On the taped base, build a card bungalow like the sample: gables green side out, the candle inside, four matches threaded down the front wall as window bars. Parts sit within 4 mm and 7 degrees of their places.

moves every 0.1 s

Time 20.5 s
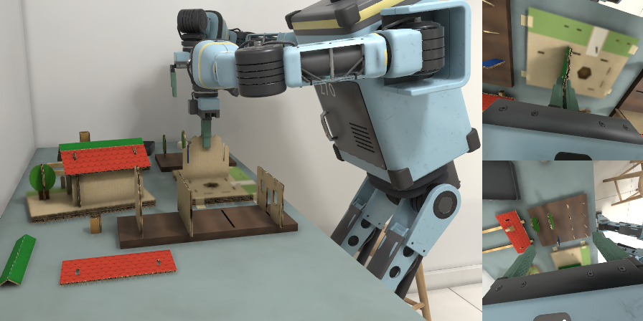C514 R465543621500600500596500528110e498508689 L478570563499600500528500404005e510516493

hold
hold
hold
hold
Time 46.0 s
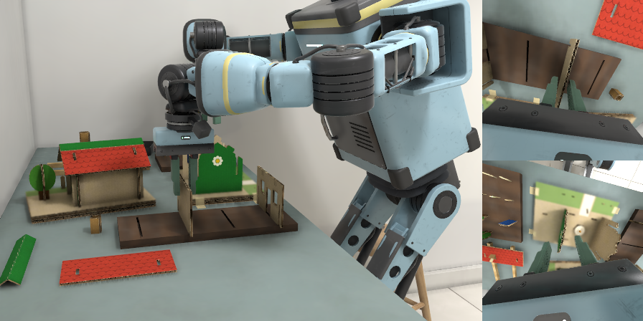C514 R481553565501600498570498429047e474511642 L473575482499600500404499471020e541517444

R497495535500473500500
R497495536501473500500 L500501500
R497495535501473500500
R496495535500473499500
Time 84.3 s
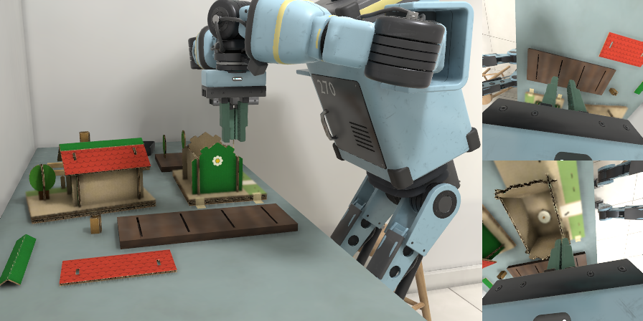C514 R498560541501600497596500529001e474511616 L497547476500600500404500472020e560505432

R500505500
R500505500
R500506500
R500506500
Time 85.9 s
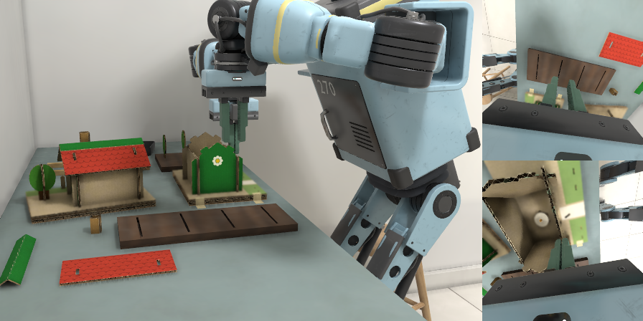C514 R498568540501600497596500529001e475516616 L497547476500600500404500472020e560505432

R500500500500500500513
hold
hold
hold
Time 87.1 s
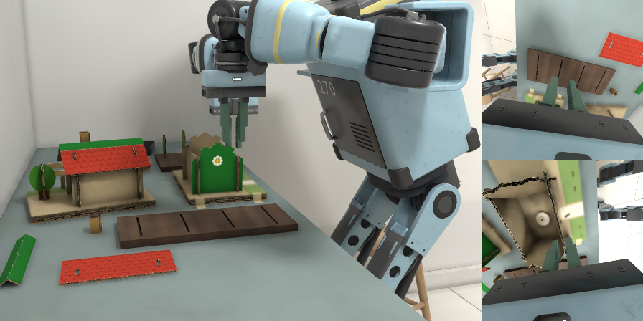C514 R498564541501600497596500529014e474514616 L497547476500600500404500472020e560505432

R496486531
R493490547
R492494557
R492500561501500500500
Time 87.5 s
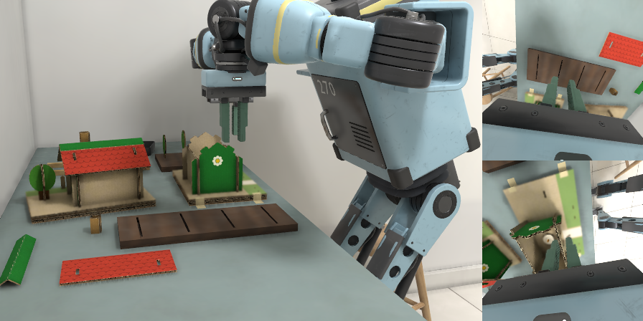C514 R494561563500600497596501529014e473512635 L497547476500600500404500472020e560505432

R492504561e511498564
R492508560
R491511560
R492513560
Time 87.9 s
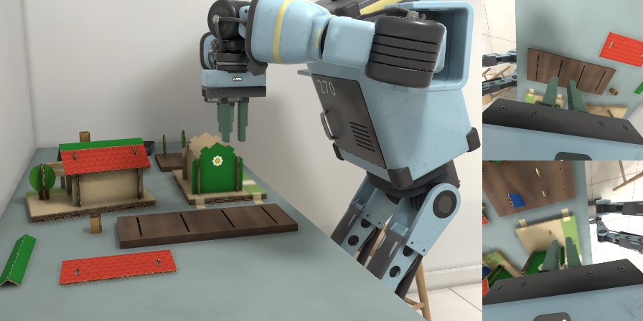C514 R490565589500600498596501529014e480512663 L497547476500600500404500472020e560505432

R492513560
R492512560
R492512559501500501500
R492513553
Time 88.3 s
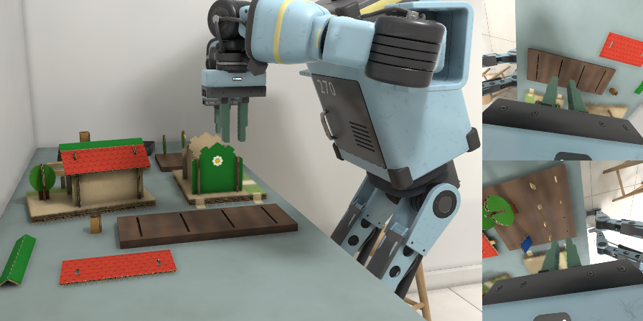C514 R486570614499600498596502529014e498512689 L497547476500600500404500472020e560505432

R493514545
R495516535
R497517525
R498516514
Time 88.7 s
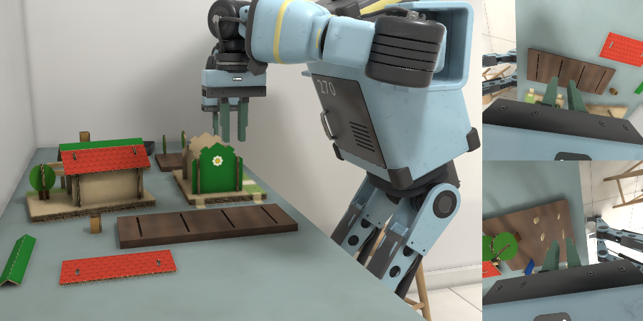C514 R484577628498600499596502529014e512511700 L498547476500600500404500472020e560505432

R499513505
R500509500
R500505499
hold
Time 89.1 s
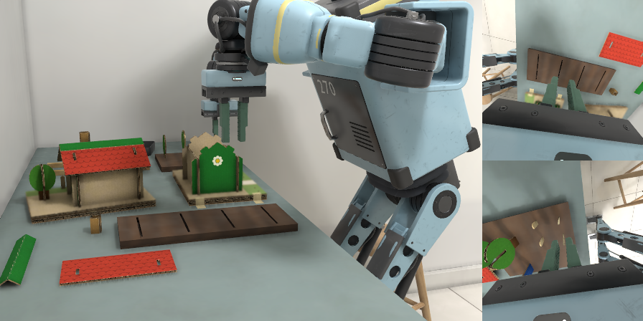C514 R484580628498600499596502529014e512512700 L497547476500600500404500472020e560505432

hold
R500500500
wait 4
R501501499
R501501499500500500486
hold
R501500500
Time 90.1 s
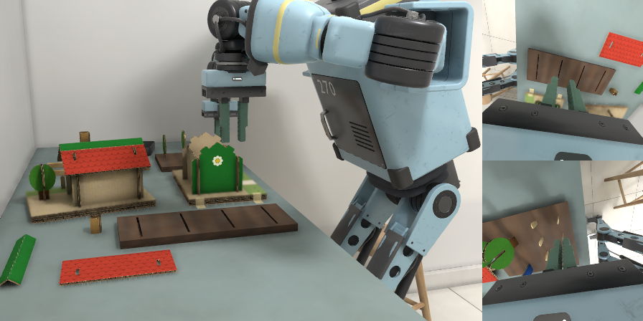C514 R484581628498600499596502529002e512512700 L497547476500600500404500472020e560505432

hold
hold
hold
R500488500
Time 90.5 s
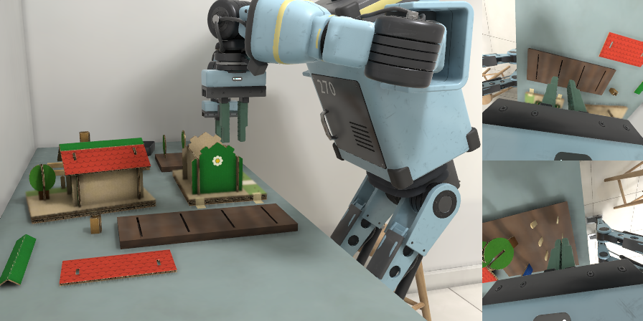C514 R485580628498600499596502529001e512512700 L497547476500600500404500472020e560505432

R500477497
R501472485e488493493
R503473471
R504476458
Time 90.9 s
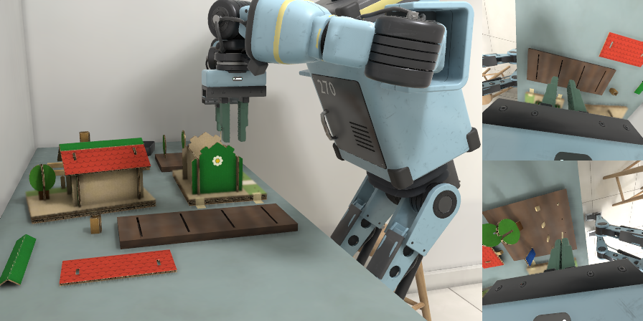C514 R486568620498600499596502529001e507510697 L498547476500600500404500472020e560505432

R504479449500500499500
R505481445e454500455
R505482445499500499500e458496450
R505482445e463494448
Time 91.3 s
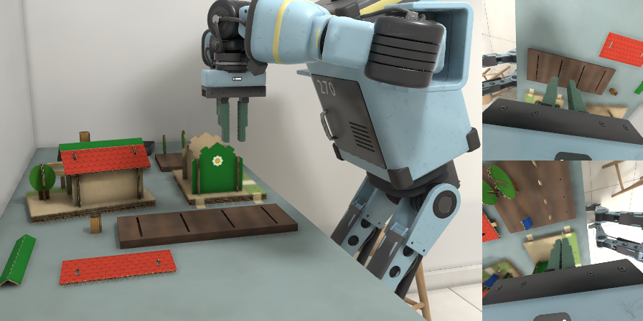C514 R488560596500600498596501529001e488509678 L497547476500600500404500472020e560505432

R505482445e467494444
R505481445e472492443
R506482446e478492444
R505483450499500500500e485491449
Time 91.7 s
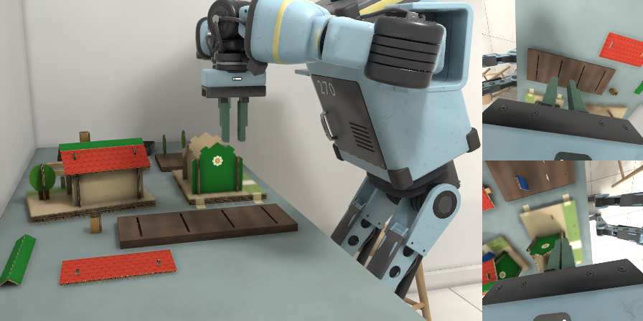C514 R491552573500600498596501529001e476506653 L497547476500600500404500472020e560505432

R504488457e490493456
R503495465499500500500e494496465
R503500472
R502506483
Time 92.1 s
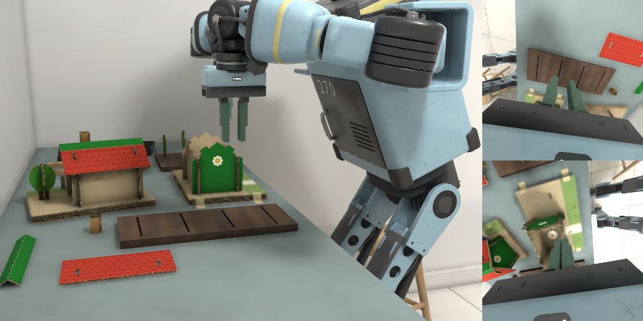C514 R493550558501600497596500529001e473504636 L497547476500600500404500472020e560505432

R501510493
R500508498
R500504500
hold
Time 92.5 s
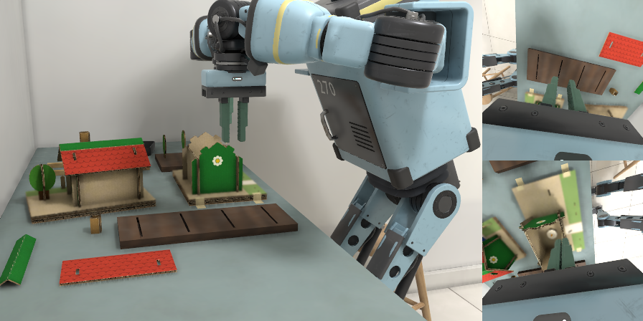C514 R493553558501600497596500529001e473506634 L497547476500600500404500472020e560505432

hold
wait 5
R499501500
R499503500
R500505500
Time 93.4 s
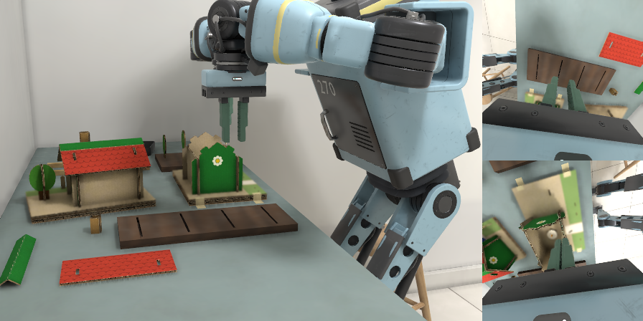C514 R492554558500600497596500529001e473506634 L497547476500600500404500472020e560505432

R500505500
R500505500
R500506500
R500506500
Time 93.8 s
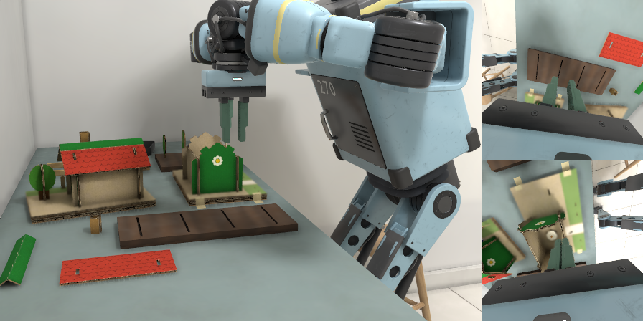C514 R492556558501600497596500529001e473507634 L497547476500600500404500472020e560505432

R500506500
R500506500
R500506500
R500505500
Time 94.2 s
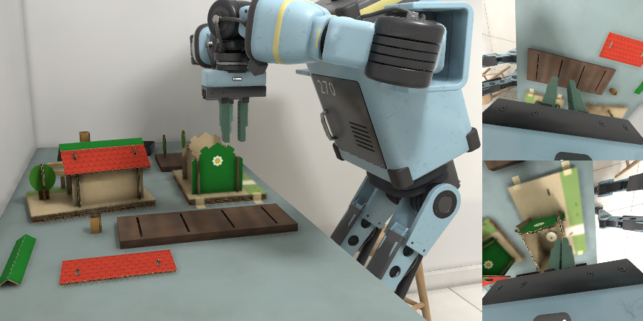C514 R492559558500600497596500529001e473509634 L497547476500600500404500472020e560505432

R500505500
R500506500
R500506500
R500506500
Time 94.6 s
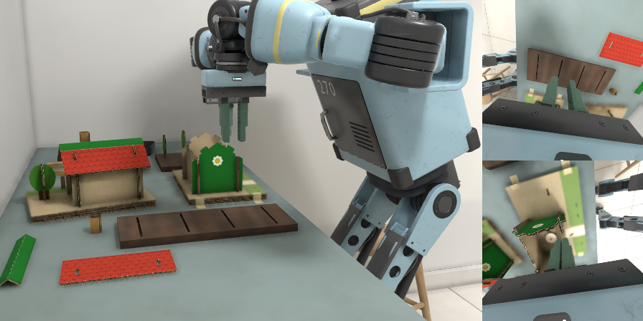C514 R492561558501600497596500529001e473510634 L497547476500600500404500472020e560505432

R500505500
R500505500
R500506500
R500506500
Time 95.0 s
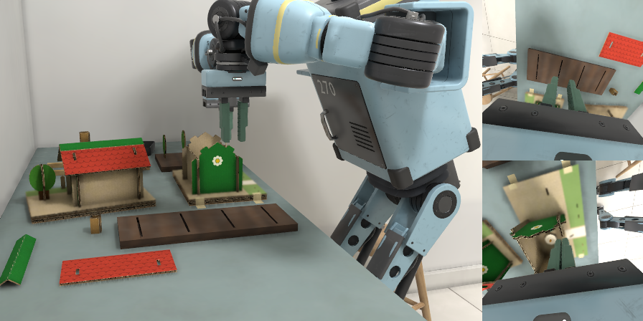C514 R492564558501600497596500529001e473512635 L497547476500600500404500472020e560505432

R500506500
R500506500
R500505500
R500505500
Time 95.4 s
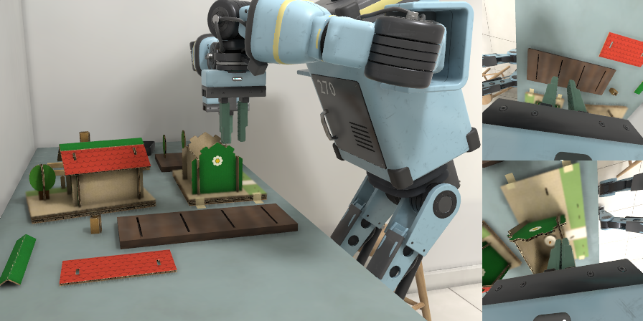C514 R492566557501600497596500529001e473513635 L497547476500600500404500472020e560505432

R500506500
R500506500
R500506500
R500504500
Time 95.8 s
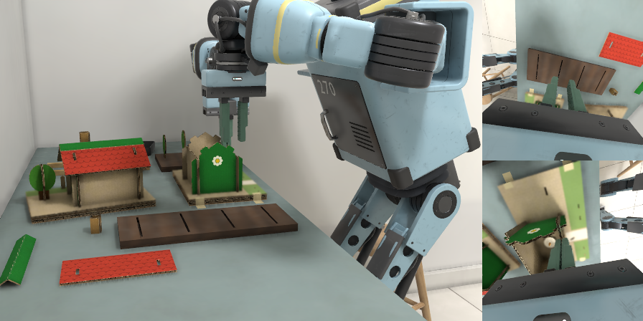C514 R492569557501600497596500529001e474515635 L497547476500600500404500472020e560505432

R500502500
hold
hold
R500501500500500500513
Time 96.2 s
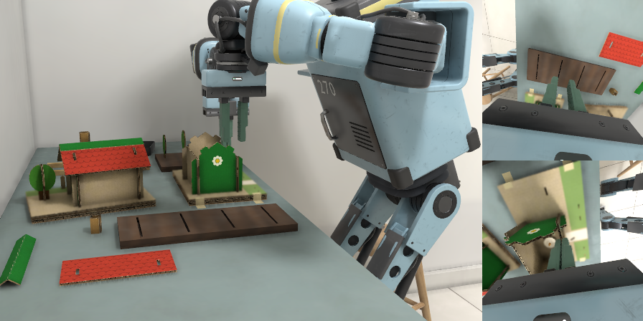C514 R492569557501600497596500529003e474515635 L498547476500600500404500472020e560505432

hold
hold
hold
hold
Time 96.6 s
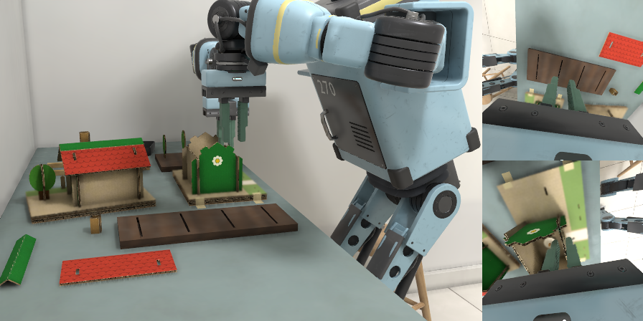C514 R492569557501600497596500529014e474515635 L497547476500600500404500472020e560505432

hold
hold
hold
R500491500
